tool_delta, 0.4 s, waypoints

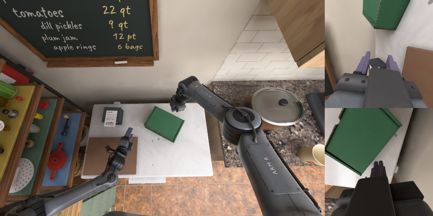R 75 831 315, -18 98 -4, -36 -3 93, 2. L -204 873 171, 17 48 86, -15 87 -46, 50. Base. Camera 1829, 0 93 36, 100 0 0

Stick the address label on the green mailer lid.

R509501488509497454536 L416521498526487492487 B500500500
